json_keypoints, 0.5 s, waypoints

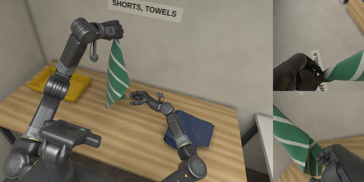R 574 -20 269, -34 89 -29, 93 36 0, 43, tips 15 18 124, 21 75 125, 4 76 125, -13 77 122, -27 78 109. L 612 101 621, 80 35 -48, -45 88 -12, 0, tips 20 -47 122, 21 -60 127, 4 -49 122, -13 -50 122, -28 -51 109. Base. Camera -97 -243 1010, 70 21 -69, 35 -93 8
{"right": {"points": [615.3, -127.6, 303.2, 544.8, -31.4, 268.6, 603.9, -8.9, 268.5], "thumb": [15.1, 17.5, 124.1], "index": [20.9, 75.5, 125.4], "middle": [3.8, 76.0, 125.3], "ring": [-12.7, 76.7, 121.6], "little": [-27.3, 78.4, 109.3]}, "left": {"points": [515.4, 59.7, 678.3, 607.4, 110.3, 619.4, 616.5, 92.7, 621.8], "thumb": [19.8, -46.8, 121.9], "index": [21.4, -59.8, 126.8], "middle": [3.8, -48.6, 122.1], "ring": [-12.7, -49.8, 121.6], "little": [-27.5, -50.9, 109.3]}, "base": [0.0, 0.0, 0.000]}

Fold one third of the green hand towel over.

{"right": {"points": [650.4, -102.2, 313.2, 561.9, -19.6, 286.6, 614.3, 13.4, 286.5], "thumb": [15.0, 17.8, 124.1], "index": [20.9, 75.6, 125.5], "middle": [3.8, 76.4, 125.3], "ring": [-12.8, 76.1, 121.6], "little": [-28.0, 78.6, 109.3]}, "left": {"points": [515.0, 60.0, 678.6, 607.0, 110.6, 619.7, 616.1, 93.0, 622.2], "thumb": [21.0, -77.5, 102.9], "index": [18.9, -32.8, 114.3], "middle": [4.6, -45.5, 120.1], "ring": [-12.7, -50.2, 121.6], "little": [-27.4, -50.9, 109.4]}, "base": [0.1, 0.2, 0.000]}
